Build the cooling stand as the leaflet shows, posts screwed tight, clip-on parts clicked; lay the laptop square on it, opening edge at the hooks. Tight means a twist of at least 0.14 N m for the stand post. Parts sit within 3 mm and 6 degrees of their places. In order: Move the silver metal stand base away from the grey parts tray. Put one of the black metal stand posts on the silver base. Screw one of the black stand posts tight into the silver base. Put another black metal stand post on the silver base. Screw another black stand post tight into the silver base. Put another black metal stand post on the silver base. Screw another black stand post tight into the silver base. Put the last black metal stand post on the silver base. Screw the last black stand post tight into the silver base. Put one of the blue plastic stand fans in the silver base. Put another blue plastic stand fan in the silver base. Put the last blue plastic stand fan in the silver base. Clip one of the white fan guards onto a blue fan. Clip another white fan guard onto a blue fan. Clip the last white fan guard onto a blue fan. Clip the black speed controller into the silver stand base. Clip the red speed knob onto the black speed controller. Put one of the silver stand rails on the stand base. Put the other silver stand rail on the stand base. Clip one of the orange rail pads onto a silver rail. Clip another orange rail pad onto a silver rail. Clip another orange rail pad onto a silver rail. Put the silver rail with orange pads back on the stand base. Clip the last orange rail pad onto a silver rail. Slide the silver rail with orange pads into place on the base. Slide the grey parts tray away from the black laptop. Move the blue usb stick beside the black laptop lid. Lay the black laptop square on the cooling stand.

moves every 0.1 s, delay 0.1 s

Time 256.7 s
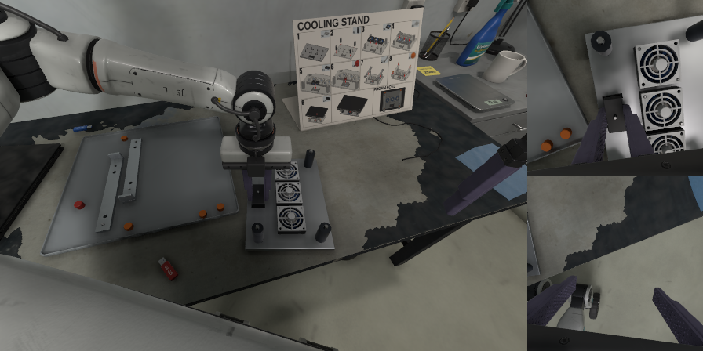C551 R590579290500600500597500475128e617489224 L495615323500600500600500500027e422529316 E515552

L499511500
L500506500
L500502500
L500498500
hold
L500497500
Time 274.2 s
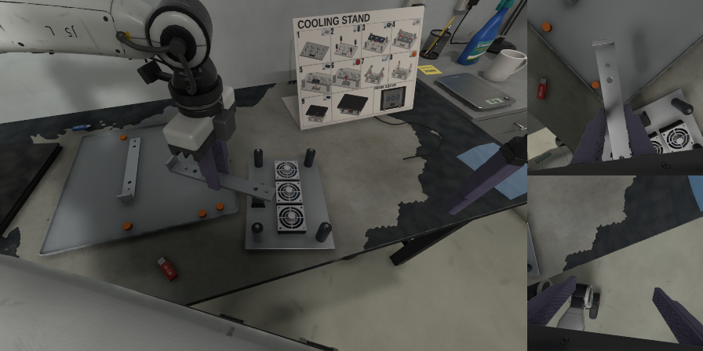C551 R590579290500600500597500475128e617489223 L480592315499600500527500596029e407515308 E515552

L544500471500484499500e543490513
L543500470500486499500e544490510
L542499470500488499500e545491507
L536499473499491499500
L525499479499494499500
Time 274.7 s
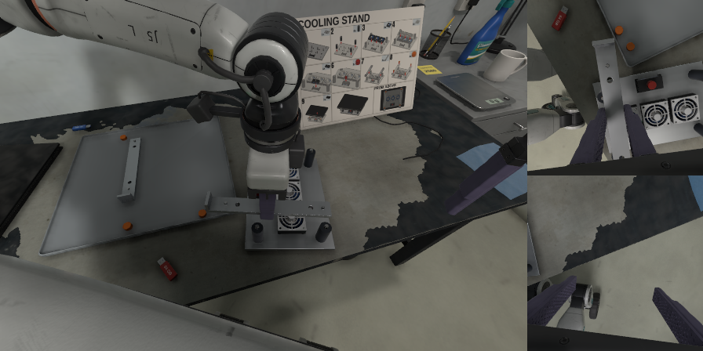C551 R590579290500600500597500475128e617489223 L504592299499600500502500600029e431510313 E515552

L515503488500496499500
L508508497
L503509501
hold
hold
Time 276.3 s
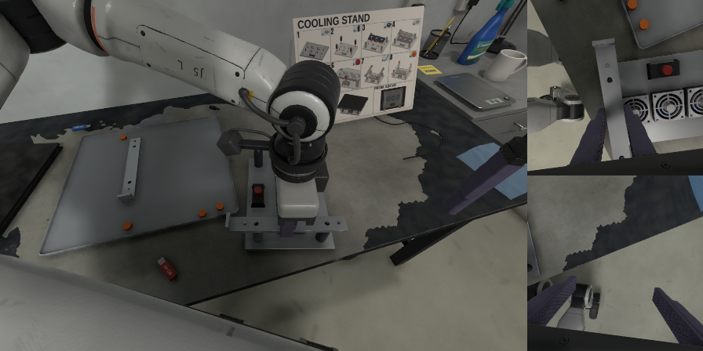C551 R590579290500600500597500475128e617489223 L509600297500600500499500600029e438514315 E515552

L500507500
L500509500
hold
hold
L499502500500500500515
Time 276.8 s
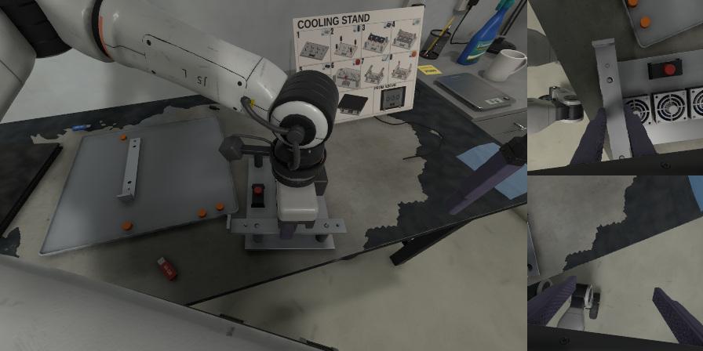C551 R590579290500600500597500475128e617489223 L509602297500600500499500600029e438516315 E515552

hold
hold
hold
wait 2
L500492500
L500478500
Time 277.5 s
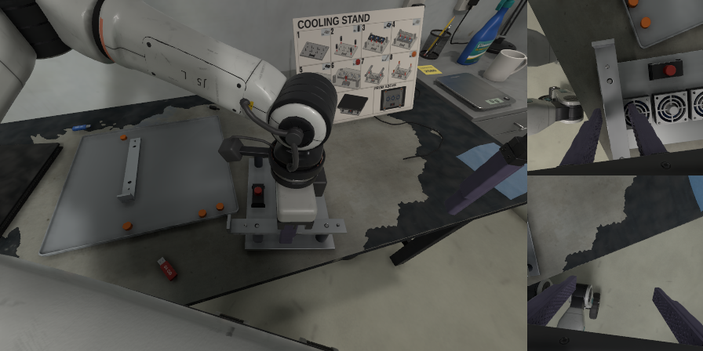C551 R590579290500600500597500475128e617489223 L509602297500600500499500600044e438515315 E515552

L493470505500496500500
L479470514500489500500
L466479521499484500500e459489492
L458491526499481500500
L454498528500479501500
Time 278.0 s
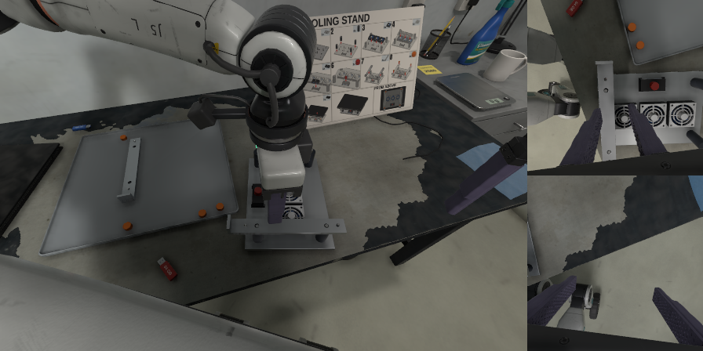C551 R590579290500600500597500475128e617489223 L498589304501600500481501598044e420510311 E515552

L453500528500477501500
L453500527500475501500
L452500526500473501500
L451500525501472501500e461506478
L450500524501472501500e466506477
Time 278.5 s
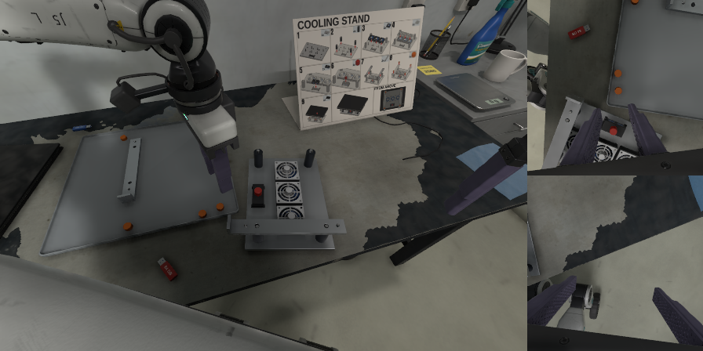C551 R590579290500600500597500475128e617489223 L471589319501600499437501578044e395514301 E515552

L450500523500471501500e469508477
L451500524500471501500
L450500523500472501500
L450500522500472501500
L450500522500473501500
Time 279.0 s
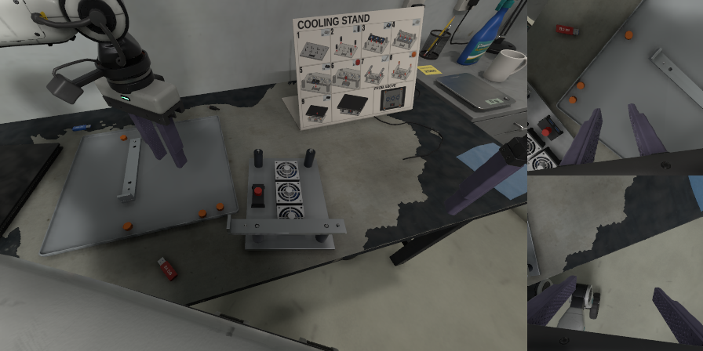C551 R590579290500600500597500475128e617489223 L443589331501600500405501533044e380521288 E515552

L450500523501475501500
L450501523501476501500
L450502522500478501500e493502490
L458513519500482501500e495503493
L470529515501485501500
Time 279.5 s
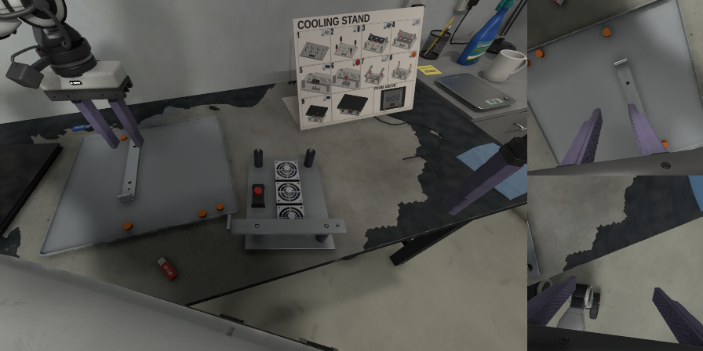C551 R590579290500600500597500475128e617489223 L415590344501600500401501486044e374525281 E515552

L482537509500489501500
L492531503
L499520501
L501508500
hold
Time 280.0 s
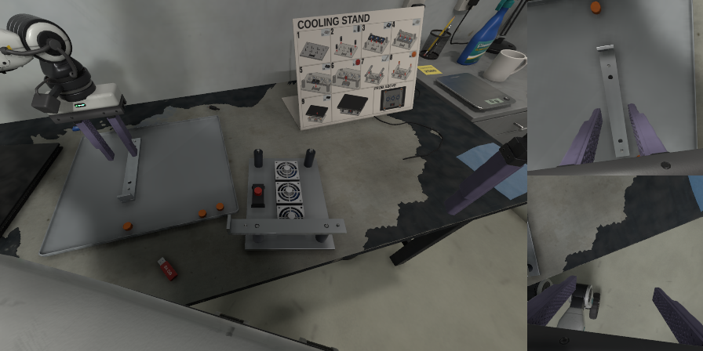C551 R590579290500600500597500475128e617489223 L408605347500600499403500474044e374528281 E515552

L500499500
hold
L500506500
L500518500501500500500
L500525500
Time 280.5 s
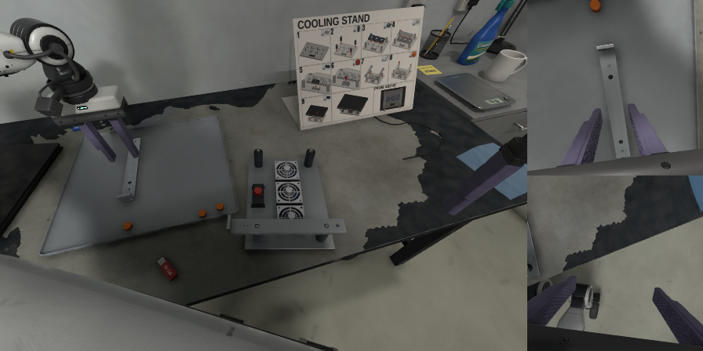C551 R590579290500600500597500475128e617489223 L408607347500600500403500474044e373529281 E515552

L500525500
L500518500
hold
hold
hold
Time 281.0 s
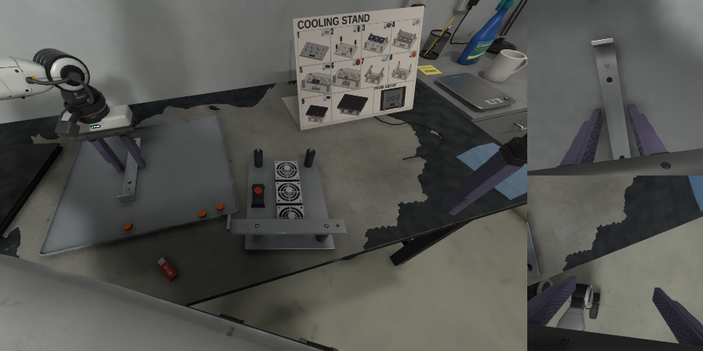C551 R590579290500600500597500475128e617489223 L408616347500600500403500474044e374530282 E515552

L500500500500500500460
L500500500500500500460
L500500500500500500460
L500500500500500500460
hold
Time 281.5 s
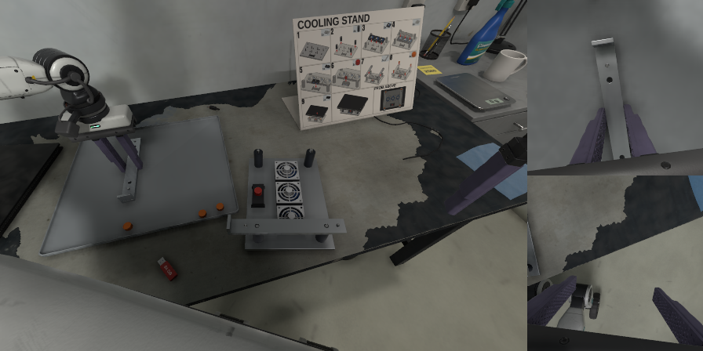C551 R590579290500600500597500475128e617489223 L408616347500600501403500474029e374530282 E515552

hold
L500493500500501500500
L501480500500504500500
L507467500500509500500
L514457500500514500500e503486502
L523458501500519500500e508484509
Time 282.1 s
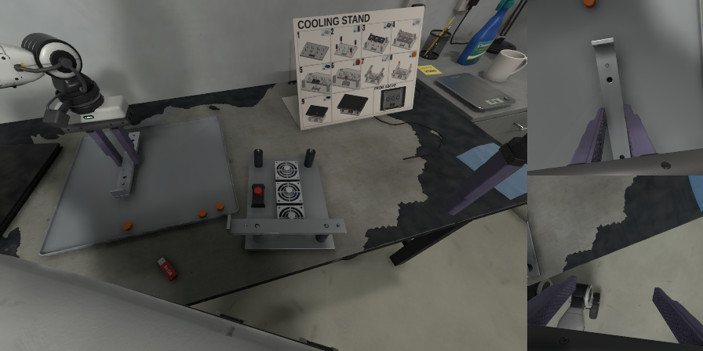C551 R590579290500600500597500475128e617489223 L411606347500600501401500484029e374527281 E515552

L534465501500522500500
L543477500499523501500
L549487500500525500500
L551494500500527500500
L551498501500528499500
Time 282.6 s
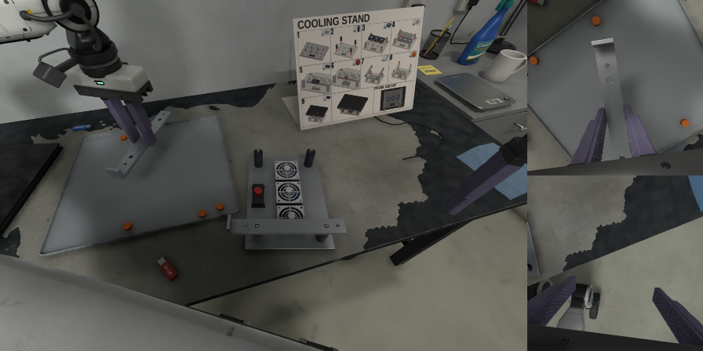C551 R590579290500600500597500475128e617489223 L433592347500600501404499529029e384520292 E515552

L551500501500529499500e529490524
L551500500500529499500
L551499500500529500500
L552499500500529500500
L552499501500528499500
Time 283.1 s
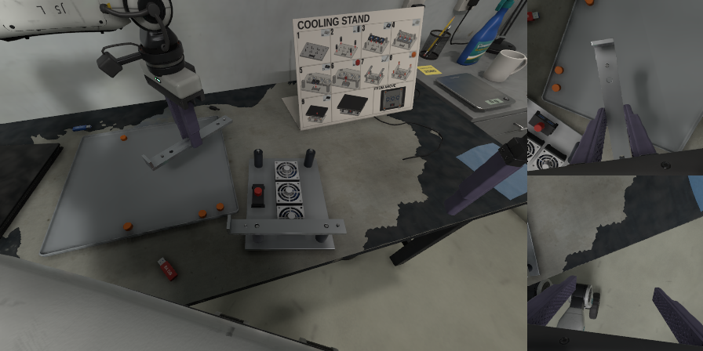C551 R590579290500600500597500475128e617489223 L461592347500600500435500576029e402517306 E515552

L551500501500526499500
L551500500500525500500e541498515
L551499500501524499500e543498513
L551499501501522499500e543501510
L550500501500519500500e544503507
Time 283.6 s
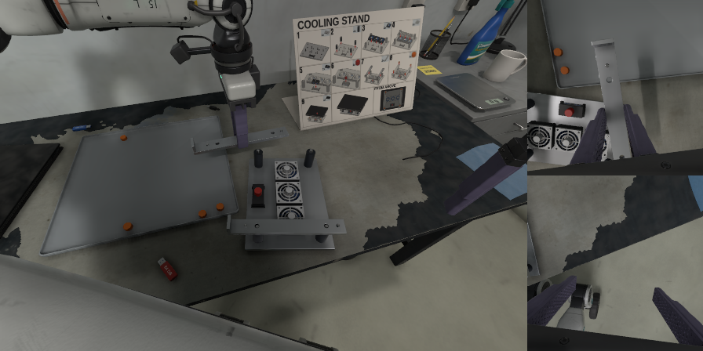C551 R590579290500600500597500475128e617489223 L490592348500600500479500598029e426517314 E515552

L543500500500514500500
L531499500501509499500
L518502501501505499500
L508508502
L502509502
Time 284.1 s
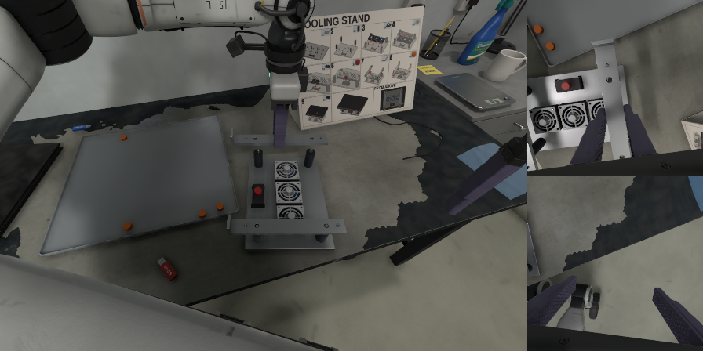C551 R590579290500600500597500475128e617489223 L508593348500600500500500600029e441519316 E515552

L500505501
hold
hold
hold
L500505501500500501500
